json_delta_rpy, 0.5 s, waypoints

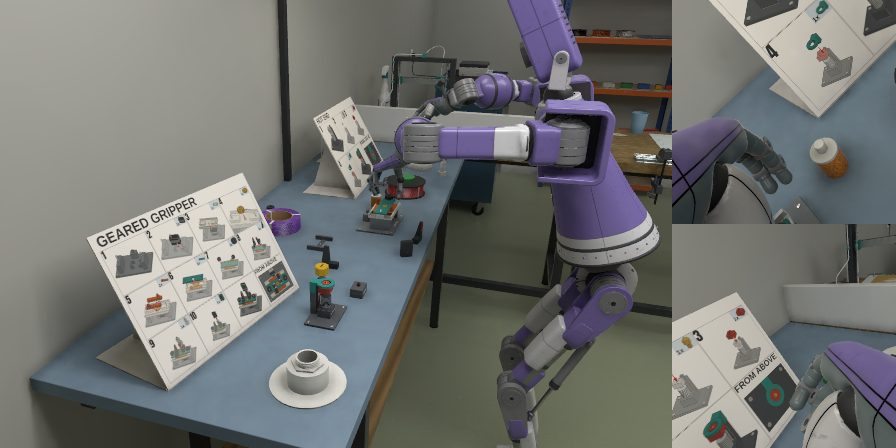R 497 -371 226, 66 24 -71, 35 -94 0, 30, tips 16 16 107, 16 78 108, 6 44 74, -10 40 66. L 511 -67 76, 0 0 -100, -97 26 0, 60, tips 15 -9 124, 24 -84 125, 6 -84 125, -10 -40 66. Base. Camera 162 1513 657, 28 -87 -39, -95 -31 0

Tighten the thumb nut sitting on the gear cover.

{"right": {"position": {"x": -0.2, "y": 0.3, "z": 0.2}, "thumb": {"thumb_x": -0.1, "thumb_y": -0.3, "thumb_z": -0.2}, "index": {"index_x": -0.3, "index_y": 0.5, "index_z": -0.7}, "middle": {"middle_x": 0.0, "middle_y": 0.0, "middle_z": 0.1}, "ring": {"ring_x": 0.0, "ring_y": -0.4, "ring_z": -0.8}}, "left": {"position": {"x": -10.8, "y": 14.1, "z": 0.8}, "rotation": {"roll": 0.1, "pitch": 0.1, "yaw": 0.0}, "thumb": {"thumb_x": -0.2, "thumb_y": 0.3, "thumb_z": 0.0}, "index": {"index_x": 0.0, "index_y": 0.2, "index_z": 0.0}, "middle": {"middle_x": 0.0, "middle_y": -0.1, "middle_z": 0.0}, "ring": {"ring_x": 0.0, "ring_y": -0.1, "ring_z": -0.8}}, "base": {"forward": 0.2, "left": -0.2, "turn_left": 0.0}}
